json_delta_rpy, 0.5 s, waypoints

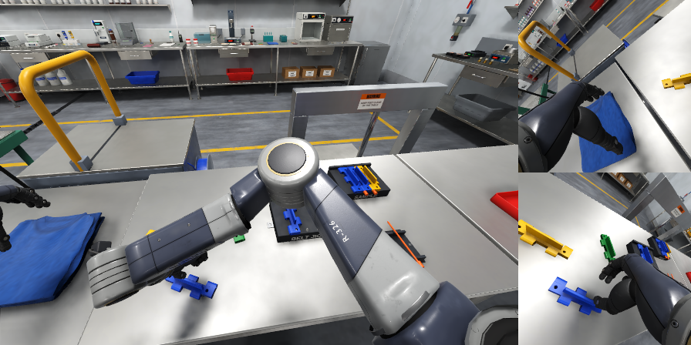R 383 137 104, 0 -1 -100, 88 -48 1, 34, tips 15 22 125, 23 70 126, 6 71 126, -10 40 66, -21 39 59. L 469 488 230, 0 0 -100, -100 0 0, 96, tips 15 12 123, 21 -106 124, 4 -106 125, -13 -107 122, -28 -104 102. Base. Camera 117 -8 620, 76 -10 -64, -13 -99 0

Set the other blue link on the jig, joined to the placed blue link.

{"right": {"position": {"x": -7.4, "y": 15.2, "z": -27.3}, "rotation": {"roll": 0.4, "pitch": 0.0, "yaw": 2.9}, "grip": 0.34, "thumb": {"thumb_x": 0.1, "thumb_y": 0.1, "thumb_z": 0.0}, "index": {"index_x": 0.0, "index_y": -0.1, "index_z": 0.0}, "middle": {"middle_x": 0.0, "middle_y": 0.1, "middle_z": 0.0}, "ring": {"ring_x": 0.0, "ring_y": 0.2, "ring_z": -0.1}, "little": {"little_x": 0.3, "little_y": -0.1, "little_z": 0.0}}, "left": {"position": {"x": 0.3, "y": -0.3, "z": 0.1}, "rotation": {"roll": 0.0, "pitch": -0.1, "yaw": 0.0}}, "base": {"forward": -0.1, "left": -0.1, "turn_left": 0.0}}
